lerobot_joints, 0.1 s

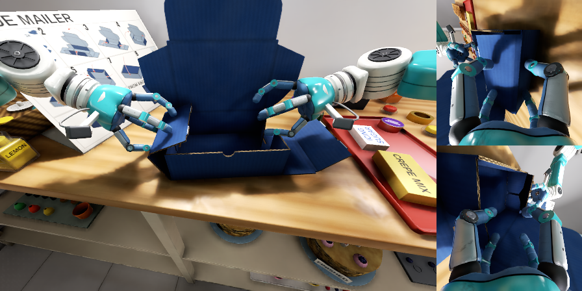R joints 44 47 -57 85 133 -50 -47, 456 -98 98, -5 92 -38, 61 33 72, 58, tips 0 -36 123, 36 0 124, 0 36 123, -35 0 124. L joints 30 43 -39 98 96 -57 -12, 432 118 77, 4 -82 -57, -73 36 -58, 70, tips 0 41 123, 42 0 123, 0 -42 123, -42 0 123. Torso joints 531. Base. Head 0 41. Camera 158 1 273, 75 0 -66, 0 -100 0
{"right_j1.pos": 43.9, "right_j2.pos": 46.5, "right_j3.pos": -57.3, "right_j4.pos": 84.5, "right_j5.pos": 133.3, "right_j6.pos": -49.8, "right_j7.pos": -47.1, "right_grip.pos": 46, "right_thumb_x.pos": 0.0, "right_thumb_y.pos": -35.6, "right_thumb_z.pos": 123.2, "right_index_x.pos": 35.7, "right_index_y.pos": 0.0, "right_index_z.pos": 123.6, "right_middle_x.pos": 0.0, "right_middle_y.pos": 36.1, "right_middle_z.pos": 123.1, "right_ring_x.pos": -34.9, "right_ring_y.pos": 0.0, "right_ring_z.pos": 123.5, "left_j1.pos": 30.0, "left_j2.pos": 43.3, "left_j3.pos": -38.6, "left_j4.pos": 98.3, "left_j5.pos": 95.6, "left_j6.pos": -57.2, "left_j7.pos": -11.6, "left_grip.pos": 55, "left_thumb_x.pos": 0.0, "left_thumb_y.pos": 41.5, "left_thumb_z.pos": 122.8, "left_index_x.pos": 41.7, "left_index_y.pos": 0.0, "left_index_z.pos": 122.7, "left_middle_x.pos": 0.0, "left_middle_y.pos": -41.6, "left_middle_z.pos": 123.3, "left_ring_x.pos": -42.0, "left_ring_y.pos": 0.0, "left_ring_z.pos": 123.1, "t1.pos": 530.9, "forward.pos": 0.0, "left.pos": 0.0, "turn_left.pos": 0.0, "pan.pos": 0.0, "tilt.pos": 41.2}

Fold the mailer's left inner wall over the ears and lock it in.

{"right_j1.pos": 43.2, "right_j2.pos": 45.3, "right_j3.pos": -57.3, "right_j4.pos": 81.7, "right_j5.pos": 133.9, "right_j6.pos": -51.3, "right_j7.pos": -48.3, "right_grip.pos": 48, "right_thumb_x.pos": 0.0, "right_thumb_y.pos": -39.4, "right_thumb_z.pos": 123.7, "right_index_x.pos": 35.8, "right_index_y.pos": 0.0, "right_index_z.pos": 123.5, "right_middle_x.pos": 0.0, "right_middle_y.pos": 35.8, "right_middle_z.pos": 123.0, "right_ring_x.pos": -59.7, "right_ring_y.pos": 0.0, "right_ring_z.pos": 122.4, "left_j1.pos": 31.7, "left_j2.pos": 41.0, "left_j3.pos": -40.0, "left_j4.pos": 97.7, "left_j5.pos": 93.6, "left_j6.pos": -56.5, "left_j7.pos": -9.3, "left_grip.pos": 55, "left_thumb_x.pos": 0.0, "left_thumb_y.pos": 41.4, "left_thumb_z.pos": 122.8, "left_index_x.pos": 41.8, "left_index_y.pos": 0.0, "left_index_z.pos": 122.6, "left_middle_x.pos": 0.0, "left_middle_y.pos": -41.4, "left_middle_z.pos": 123.4, "left_ring_x.pos": -42.1, "left_ring_y.pos": 0.0, "left_ring_z.pos": 123.0, "t1.pos": 530.4, "forward.pos": 0.0, "left.pos": 0.0, "turn_left.pos": 0.0, "pan.pos": 0.0, "tilt.pos": 41.2}
